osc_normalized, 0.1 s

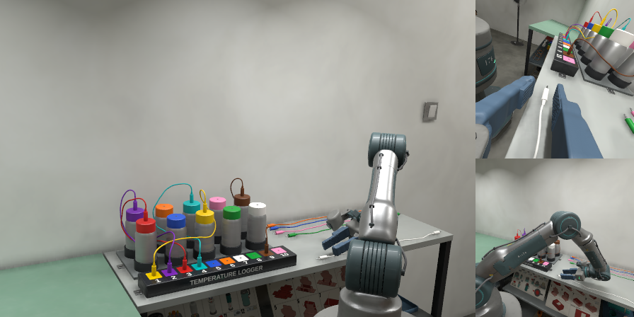R 392 -303 43, 26 89 -37, 96 -26 5, 36. Base. Camera -544 979 691, 72 -66 -22, -67 -74 3

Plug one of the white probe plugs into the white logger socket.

[-0.001, 0.006, -0.001, 0.000, 0.000, 0.000, 0.20, 0.000, 0.000, 0.000]
